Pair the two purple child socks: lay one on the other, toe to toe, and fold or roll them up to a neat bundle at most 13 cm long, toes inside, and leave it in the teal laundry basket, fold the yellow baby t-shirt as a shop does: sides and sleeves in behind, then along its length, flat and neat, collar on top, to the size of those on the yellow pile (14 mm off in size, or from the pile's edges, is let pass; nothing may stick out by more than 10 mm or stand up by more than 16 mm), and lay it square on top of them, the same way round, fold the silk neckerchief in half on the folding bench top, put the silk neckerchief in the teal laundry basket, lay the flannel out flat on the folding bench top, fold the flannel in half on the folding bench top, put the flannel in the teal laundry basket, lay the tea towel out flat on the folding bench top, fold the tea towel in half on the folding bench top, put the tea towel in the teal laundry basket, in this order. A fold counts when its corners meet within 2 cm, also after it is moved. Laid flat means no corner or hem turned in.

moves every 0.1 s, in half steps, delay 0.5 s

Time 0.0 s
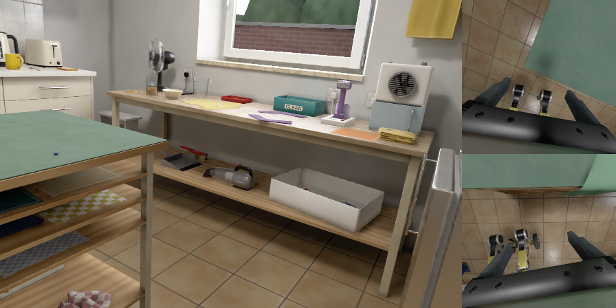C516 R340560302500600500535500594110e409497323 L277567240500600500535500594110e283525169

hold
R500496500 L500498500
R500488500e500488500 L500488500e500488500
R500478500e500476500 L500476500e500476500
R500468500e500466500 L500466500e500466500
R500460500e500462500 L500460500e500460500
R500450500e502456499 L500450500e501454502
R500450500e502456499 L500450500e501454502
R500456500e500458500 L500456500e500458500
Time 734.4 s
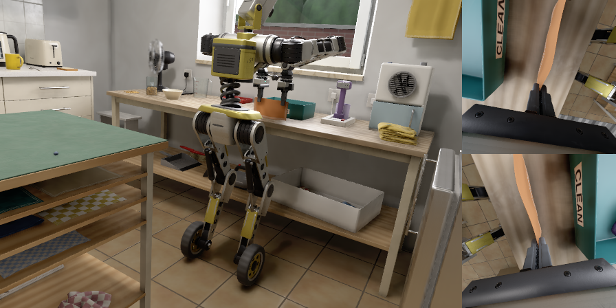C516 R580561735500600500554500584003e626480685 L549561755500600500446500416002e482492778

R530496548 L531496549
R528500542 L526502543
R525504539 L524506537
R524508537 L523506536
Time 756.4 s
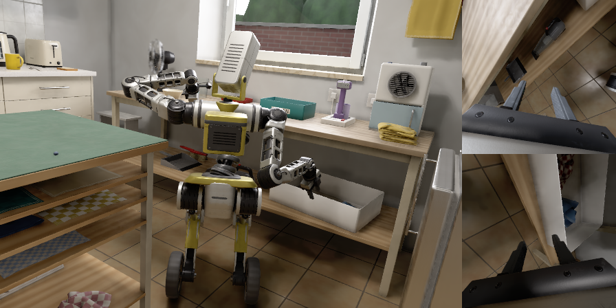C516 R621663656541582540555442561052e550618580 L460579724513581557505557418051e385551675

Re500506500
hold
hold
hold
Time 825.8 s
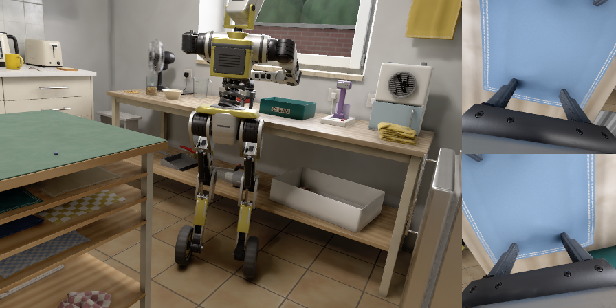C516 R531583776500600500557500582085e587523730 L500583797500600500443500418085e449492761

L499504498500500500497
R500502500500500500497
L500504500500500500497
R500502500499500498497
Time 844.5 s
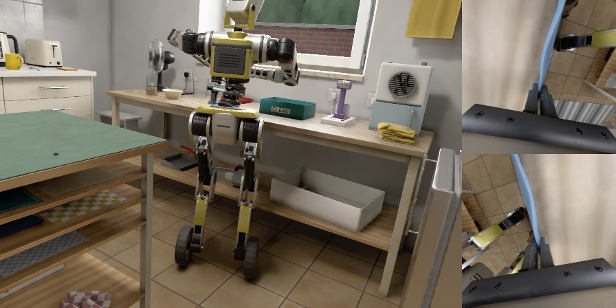C516 R513576747491599486553517583007e586524730 L481576768491599485447483417006e427487756

R518506527494500505500 L518506527495500504500
R518506527494500502500 L518506527495500504500
R518504527494500502500 L517504530494500505500
R517504530494500505500 L517504530493500504500
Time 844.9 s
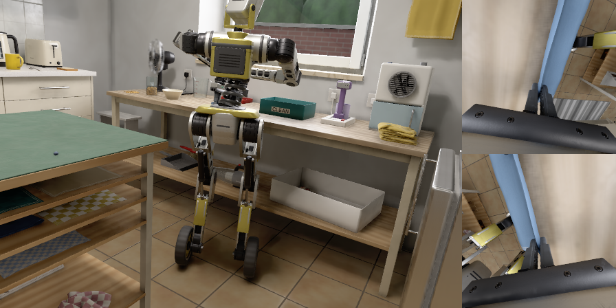C516 R517578753488597481552522582007e587524730 L485578773488597481448477418006e434490759

R519504531494500505500 L520502530494500502500
R519502529494500502500 L518504527495500504500
R515502524496500501500 L515504524495500504500
R510502518497500503500 L511502519
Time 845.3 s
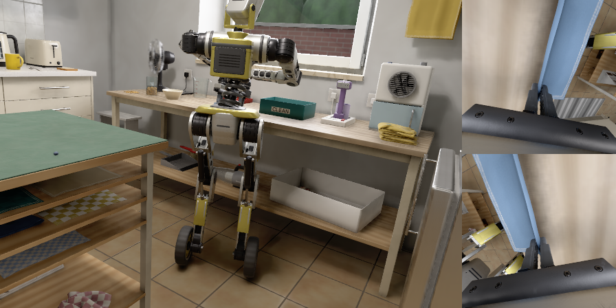C516 R521579759485596476552528581007e587523730 L489579780485596476448472419006e442493760

R508502512 L508500512498500501500
R504500507 L504500505
hold
hold
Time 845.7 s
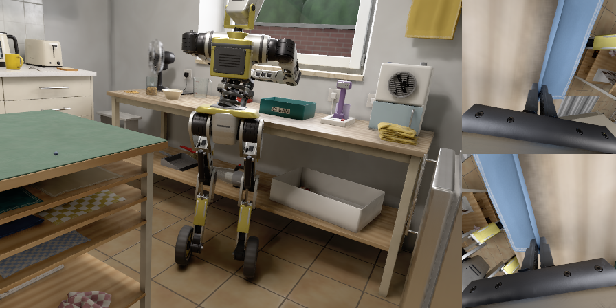C516 R525580765482594472551533580007e586523730 L493580785482594472449467420006e451497761

hold
R501500502 L501500502
R501500504500500500496 L504500505
R501500504
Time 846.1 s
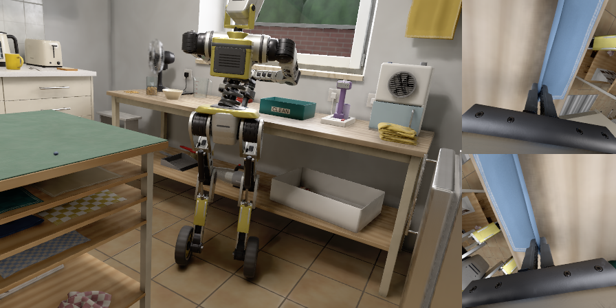C516 R526580767482594472551534579007e585523731 L494580787482594471449466421006e454498761

R501498502502500499514 L503500503502500499512
R501498502503500497500 L501498502503500497500
R503498503505500496514 L501496502506500498513
R503496503507500496500e507490502 L503496503507500496500
R503496503507500496507e508488504 L501494504509500495507
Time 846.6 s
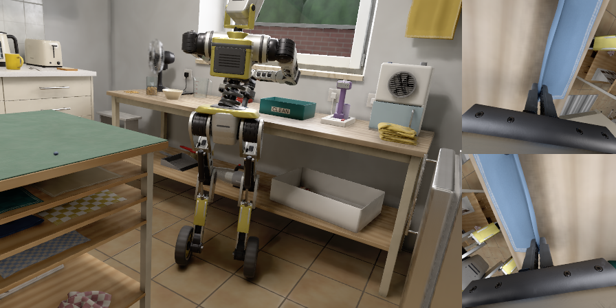C516 R526580768482594472550534579005e585522731 L494580787482594471449466421006e454498761

R504496507509500495500 L504494507510500494500
R506494510512500492507 L508494512512500492507e487484500
R510492515515500490500 L510494515513500491500e490482501
R511492517515500490506 L510492518515500490506
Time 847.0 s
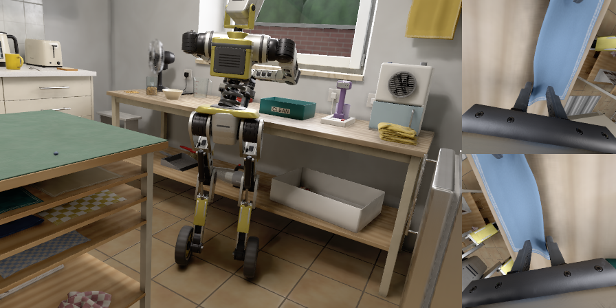C516 R526579768484596475551529581031e586521731 L495580788484595475449470420030e452497761

R509492516515500490500 L509492516515500490500
R506490510513500491506 L506490510513500491506
R501486502512500492500 L503486503512500492500
R498480494510500494506 L496480495510500494506
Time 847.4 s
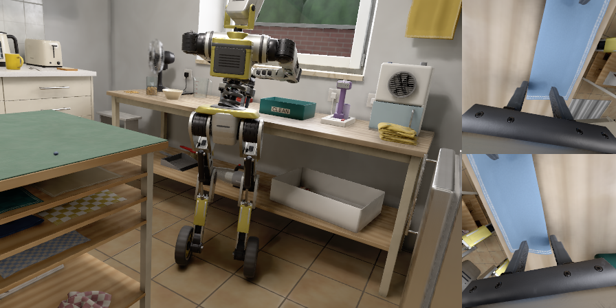C516 R528578771490598485553518583051e587519732 L497578791490598485447482417050e449493761

R494476490509500495500 L494474490509500495500
R492474488507500496503 L493474485506500495503
R494478490505500496500 L492478488505500496500
R495482491503500497500 L494484492503500497500
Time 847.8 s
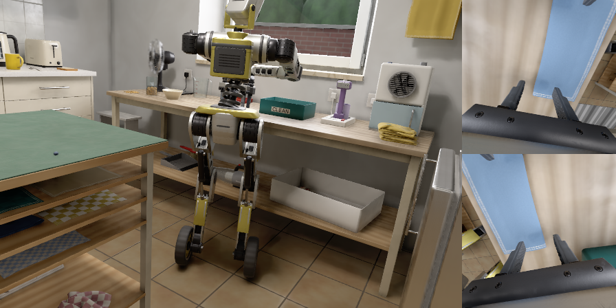C516 R529576772496600494554508584057e588517732 L498576792496600494446492416056e445490761

R496490495502500499500 L497492497
hold
hold
hold
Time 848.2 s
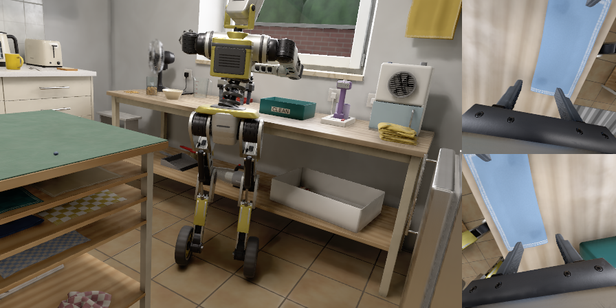C516 R527570770500600500554501584066e589515733 L496570790500600500446499416065e439485760

hold
hold
hold
hold
hold
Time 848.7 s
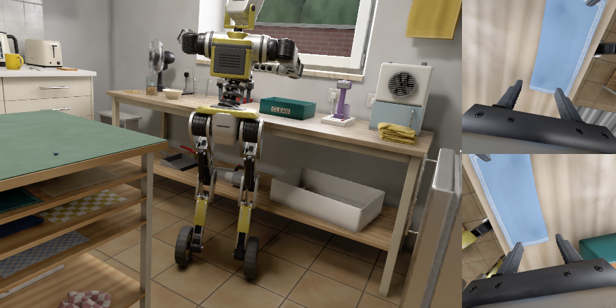C516 R527569770500600500554500584066e589514733 L496570790500600500446500416065e438485759

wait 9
R497510500497500503503 L500510497497500503503
R496522501494500505505 L502520496493500504505
R496526501491500505500 L503526495491500505500
R493524501491500505500 L505524496491500505500
R493524501491500505500 L503526495492500506500
R494526500492500506505 L502526496492500506505
R496526501492500506500 L503526495491500505500
R496524501491500505500 L502522496491500505500
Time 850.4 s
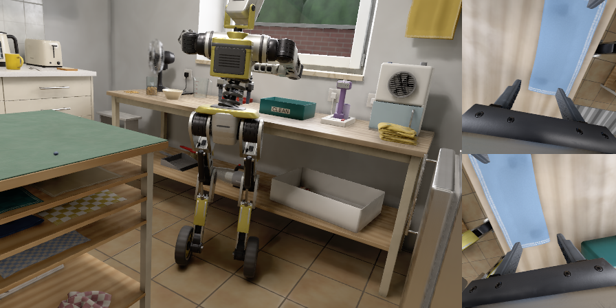C516 R527572770498600497554504584071e588516732 L496573789498600496446496416070e440487760

R496516498 L500516497
R496512495498500501500 L499512496498500501500
R496510495 L498510494
R498508494 L498508494
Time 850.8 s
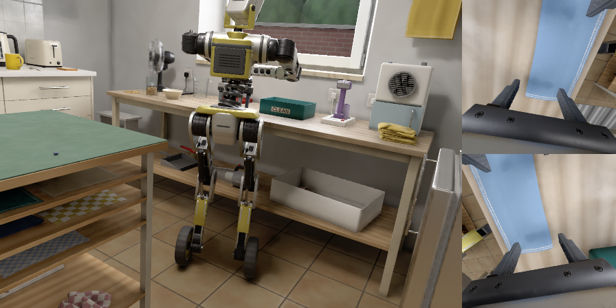C516 R525578770494599490553512584076e586519732 L497578788493599490447488416075e445492761

R495504491 L494504492
R492502488 L491502487
R490500485 L490500485
R489500483 L489500483
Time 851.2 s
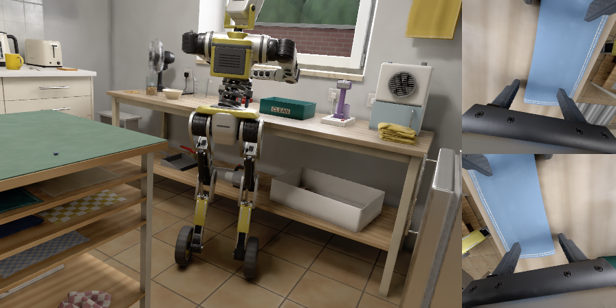C516 R524582769492599487553515583076e585521732 L497582787491599487447484417075e447494761

R490500482 L489500483
R490500482 L489500483
R490500485 L490498485
R490500485 L490498485
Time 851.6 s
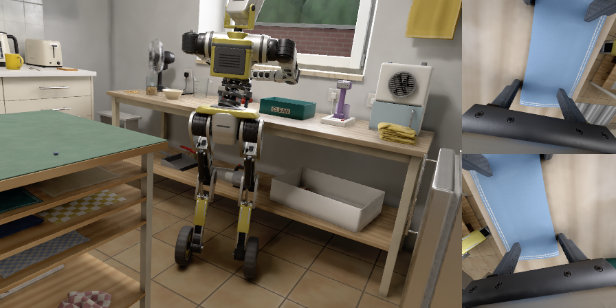C516 R523582767492599487553515583076e585522731 L495582785492599487447484417075e444493761

R489500483 L490500485
R489500483 L490502482
R489500483 L490500482
R491500484 L490500485
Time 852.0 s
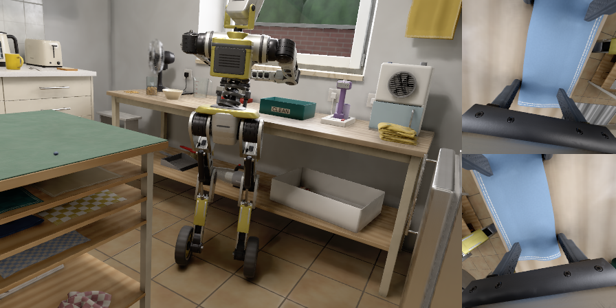C516 R521582764492599487553515583076e585523731 L493582781491599487447484417075e441492760

R491500484 L490500485
R490500485 L490500485
Re500494503 L494500490
R497500497
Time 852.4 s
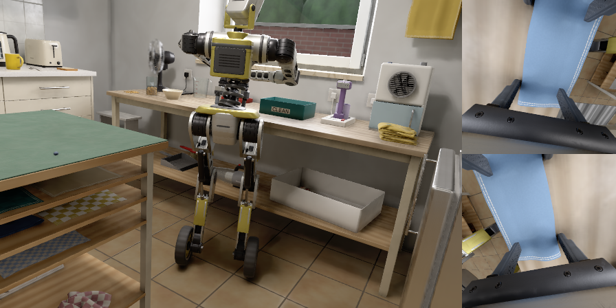C516 R518582760492599487553515583076e585524730 L491582778492599487447484417075e438491760

hold
hold
hold
R499500496 L499500498
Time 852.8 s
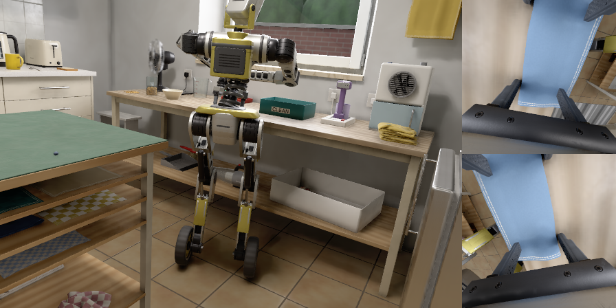C516 R516582757492599487553515583076e585524731 L489582775491599487447484417075e436490759

R495500491 L497500497
R494500490 L496500495
R494498492 L496498495
R497494497 L499494498
R501488502 L501488502
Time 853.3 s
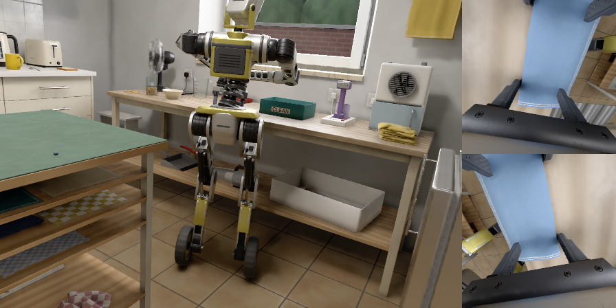C516 R516582757492599487553515583076e585523731 L489582774491599487447484417075e436490759

R504484505 L504484505
R504482505 L504484505
R504484505 L502484506
R504484505502500499495 L502482506502500499495
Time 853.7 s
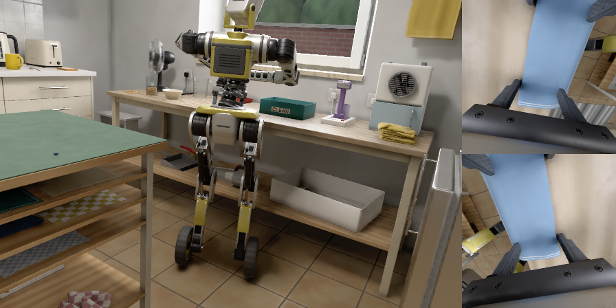C516 R515582755492599487553515583076e585524731 L488582773491599487447484417075e435490759

R503478500509500495500 L497478503509500495500
R502472493517500489495 L489474496518500490494e461466485
R501470489522500486500 L485470492522500486500
R500470487522500486495 L486468493521500485494
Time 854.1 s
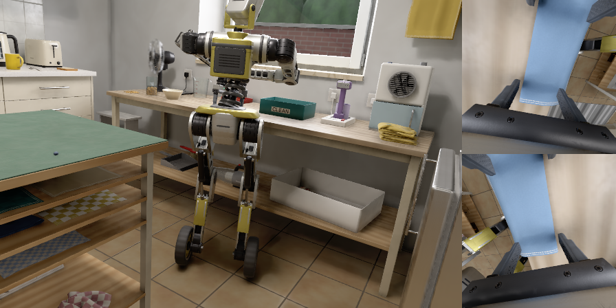C516 R516578756492599487553515583076e585522731 L489579774492599487447484417075e435488759

R501470489522500486500 L488470495521500485500
R501472489520500486500 L489472493521500488500e450492475
R502482493513500491500 L493482495512500492500
R500494497
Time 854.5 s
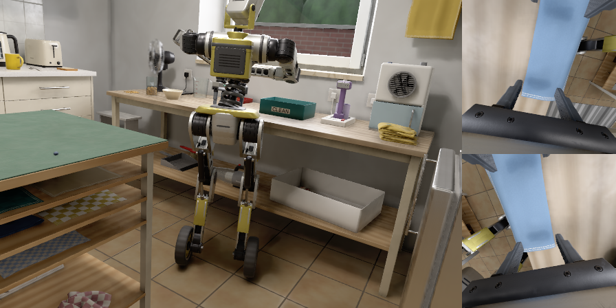C516 R516573755498600498554503584066e586519733 L487573774498600498446497416065e428482756

L500500500500500500500
R500500500
hold
hold
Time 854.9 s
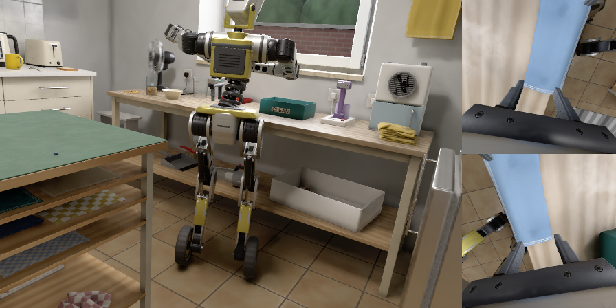C516 R516567753507599511553487584061e584515734 L485567773507599511446513417059e418480751

hold
B495500503
B484500511
B469499523
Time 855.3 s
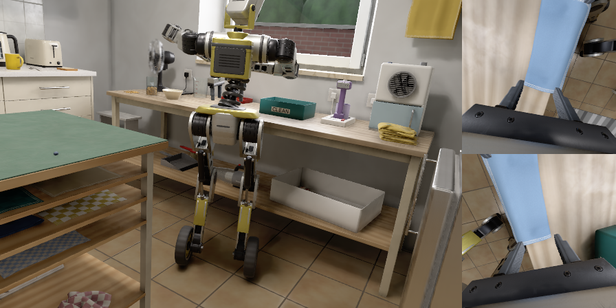C516 R517567753507599512553486583061e584515734 L485567773507599512447514417059e418480751

B455499533
R497498497 B447498538
B447498538
L500500500 B453498534
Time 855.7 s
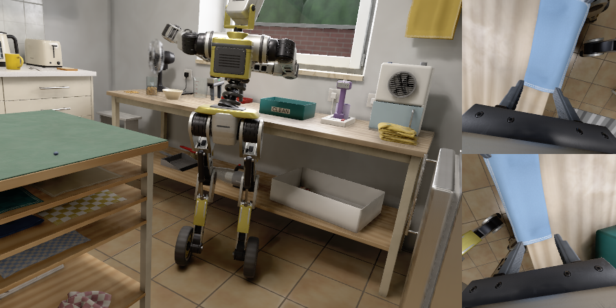C516 R515567751507599512552486584061e582515733 L483567770507599511448513416059e416480748

B464499527
B479500516
R503502503
L501502504
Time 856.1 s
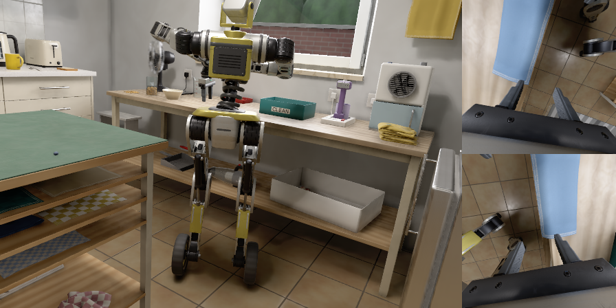C516 R503567730506599513543486589061e572515720 L469567746506599512457514411059e405480717

hold
hold
hold
hold
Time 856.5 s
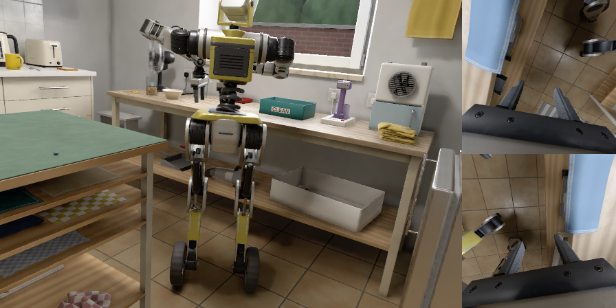C516 R498567719505599514538485591061e567515713 L463567733505599513462514409059e401480701

R501504504506504498500 L502504509506504498500
R502506509512506492500 L504506517512506492503
R503508513519508489500 L507510523518510487500
R503512516522512486503 L509512529522512486500
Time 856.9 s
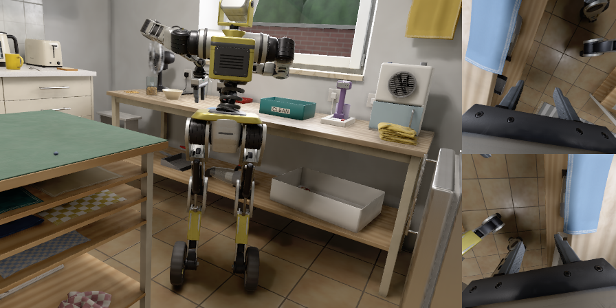C516 R498567720505599513538486591061e568515713 L463567734505599513462514409059e401480702

R504514517525512486500 L510514533525512486500e477532485
R506516519528512487500 L510514536528510487500e474544482
R506516519530512485500e464488504 L510516533530510485500
R506516516528510484500e460482505 L510518531531510484503e478546480
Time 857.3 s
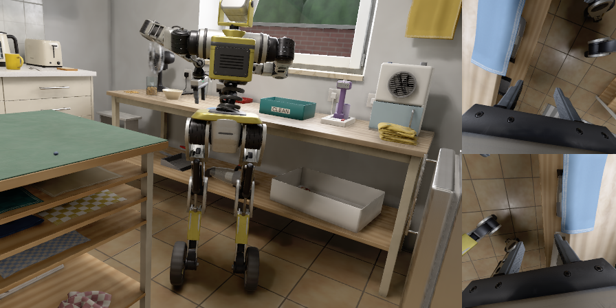C516 R499569722512597523542474587061e565515714 L464569738513597522458525413062e399482700

R506516516528506484500e460484502 L510516528531506484500e476556475
R507518515527504485503e460488500 L508518522527504485503e477564473
R507516515527502485500e457482499 L510516518527502485500e480564470
R508518512524500485500e456484498 L507518515527500485500e484568466
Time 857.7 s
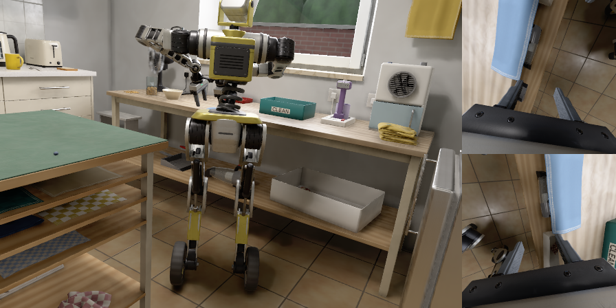C516 R500572725523589538545455577064e558514714 L466572744523590537455544422062e395490697

R505514509519500489500e465494496 L506514510521500488500e488560468
R504512507513500491500 L504510507515500490500e492546472
R504510505510500494500 L512506505513502491500e497554469
R504510505510500494503 L514508504512502492500e501576455
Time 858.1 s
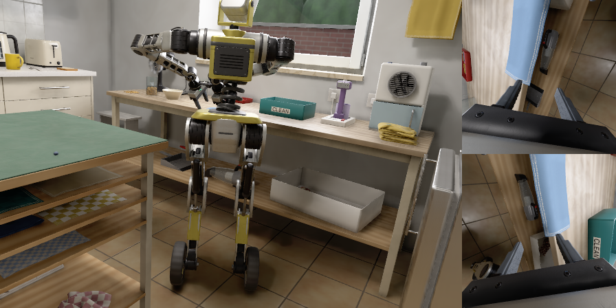C516 R501576729536574556540433563067e549511715 L469576750536575556460566437066e391502692

R504508505512500492500 L504510505510500494503e504590436
R504508505512500492500 L500510506512500492500e510596426
R502510506512500492500 L497510505513500491500e521594422
R502512506513500491500 L500512506513498491500e529582429
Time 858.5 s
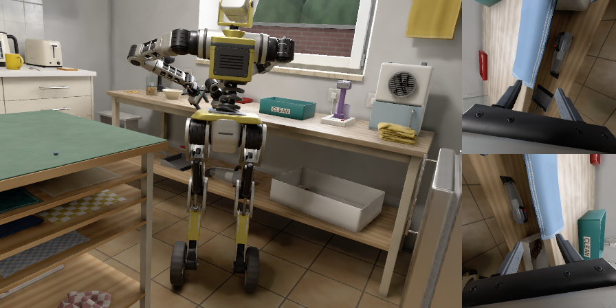C516 R502578730540566564536425555067e543511714 L471578751541565563465576445066e389514685

R504510505513500491500 L500512506513498491500e530564440
R503508503510500494500 L498510504512498492500e528546455
R503506503506500495500 L500506503507498496500e516528473
hold
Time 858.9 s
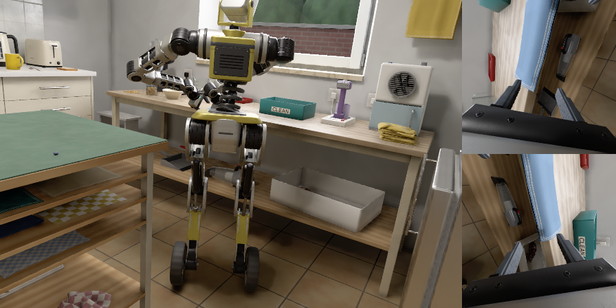C516 R503580731544558569532419549070e539513712 L471580752545558568468581451069e391534671

hold
L500500500
L500500500
R502500506 L502500506
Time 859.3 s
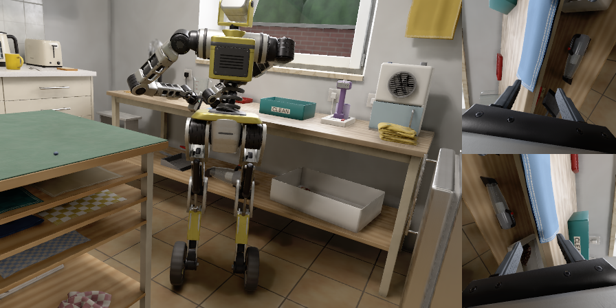C516 R504582732547550573527414542070e536515710 L471582753546551573473586457069e396544661

R509502513 L510500515
R512502521 L515500521e520514512
R515502524 L514500522e523516509
R514500522 L512500521e522514510
R514500520 L512502521e520512512
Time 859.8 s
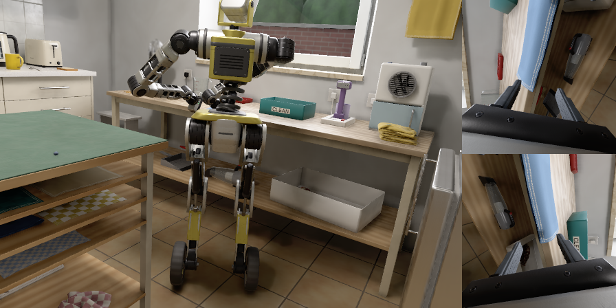C516 R504582733547550573527413542070e536515710 L471582754546550573473586457069e397545661

R514500520 L514500522e522512513
R514500522 L514500522e522512513
R514500522 L514500522
R514502522 L512502521
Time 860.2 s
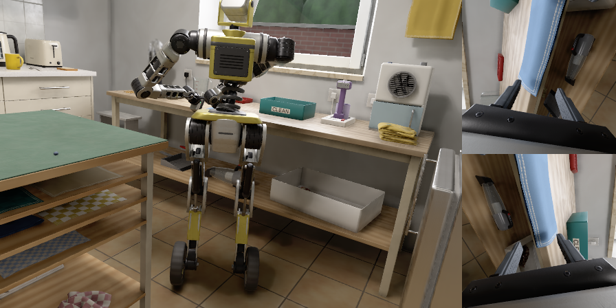C516 R507582737547550573527413542070e539514712 L474582758546550573473586457069e401547664

R511502517 L510500515
L505500506
hold
hold
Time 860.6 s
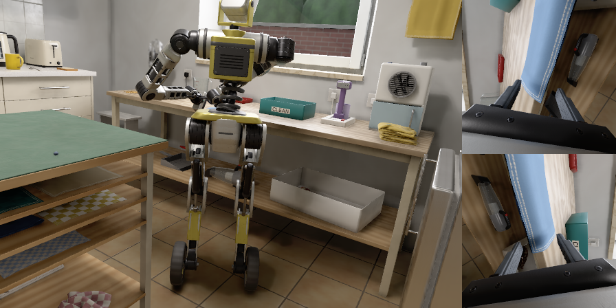C516 R510582742547550573527413542070e542513713 L477582763546550573473586457069e406550667

hold
hold
hold
L498500501
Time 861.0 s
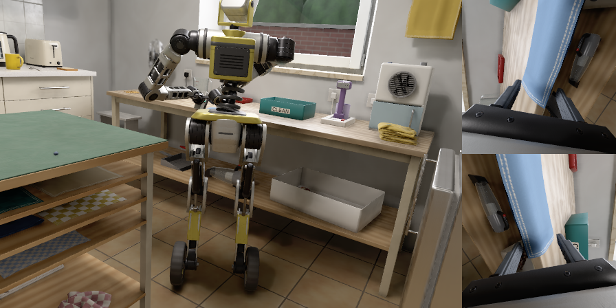C516 R511583744547550573527413542070e543512713 L478582765546550573473586457069e408550669

hold
hold
R500500500500500500490 L498502501500500500489
hold
L500500500
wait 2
R500500500500500500488 L500500500500500500489
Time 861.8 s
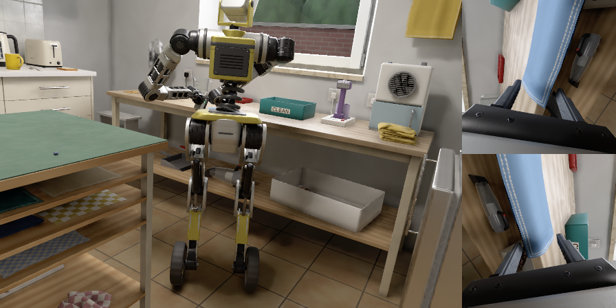C516 R511583744547550573527413542070e543512713 L478582765546550573473586457069e407550669

hold
R500500500500500500489 L500500500500500500489
hold
R500500500500500500489 L500500500500500500489
hold
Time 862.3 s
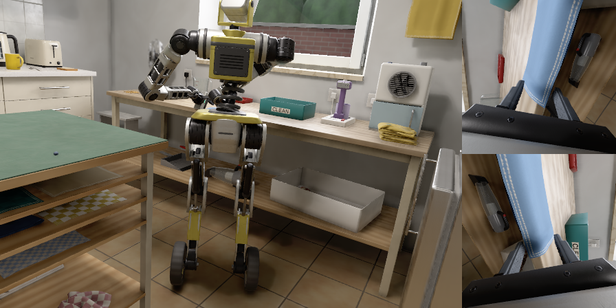C516 R511583744547550573527413542048e543512713 L478582765546550573473586457047e407550669

R500500500500500500490 L500500500500500500488
hold
R500500500500500500497
hold
